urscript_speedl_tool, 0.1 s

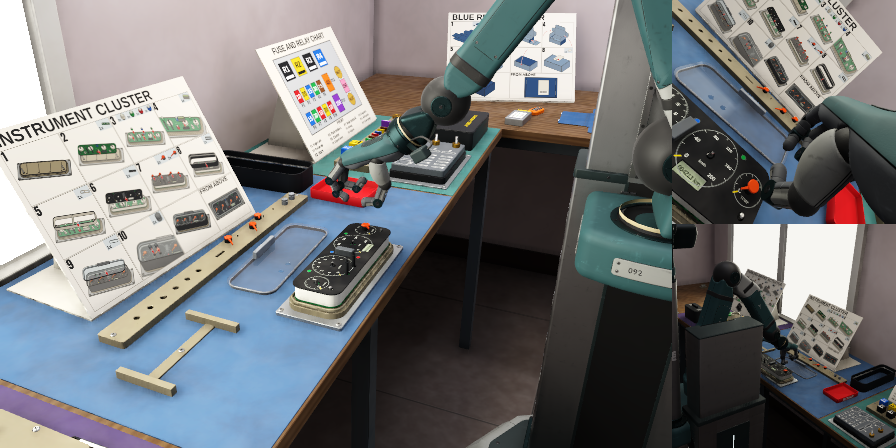R 29 425 964, -13 99 5, -93 -14 34, 10, tips 18 29 106, 18 65 107, 6 43 74. Base. Camera 514, 0 43 90, 100 1 0

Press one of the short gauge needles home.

speedl(in_tool([0.000, -0.010, 0.074, 0.00, 0.00, 0.00]), a=5)
rq_move(228)
set_thumb([0.000, 0.000, 0.000])
set_index([0.000, 0.000, 0.000])
set_middle([0.000, 0.000, 0.000])
set_base([0.000, 0.000, 0.00])
